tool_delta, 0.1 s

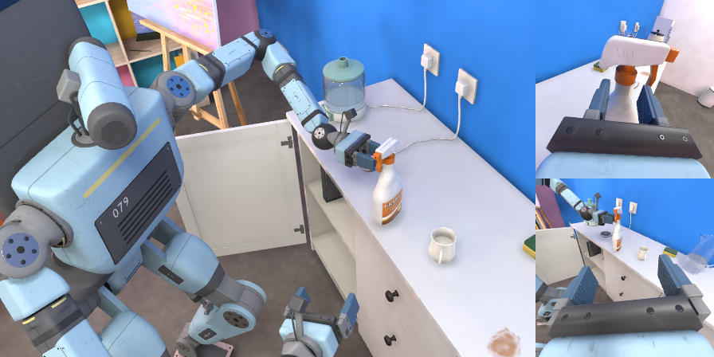R -1 822 564, 45 7 89, 87 -28 -42, 94. L 169 902 1054, 74 0 -67, -67 0 -74, 44. Camera 1904, -9 66 74, 99 14 0

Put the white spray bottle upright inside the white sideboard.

R500500500 L500499504
